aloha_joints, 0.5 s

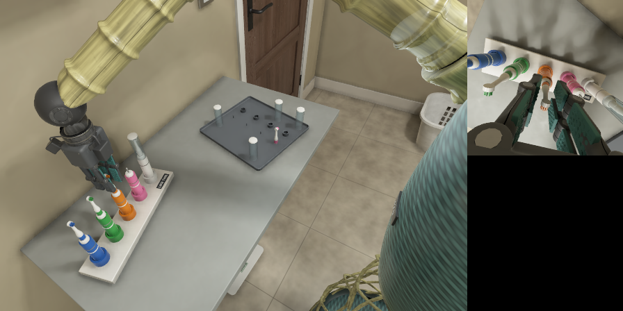R joints 123 -2 40 79 -39 -57 38, 814 125 181, 0 0 -100, 20 -98 0, 22. Torso joints 663. Base. Camera 290 367 724, 37 -59 -72, -88 -46 -7
[2.143, -0.042, 0.696, 1.372, -0.673, -1.000, 0.657, 0.20, 0.663, 0.000, 0.000, 0.000]

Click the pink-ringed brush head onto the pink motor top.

[2.235, 0.061, 0.721, 1.499, -0.695, -1.025, 0.560, 0.20, 0.663, 0.000, 0.000, 0.000]
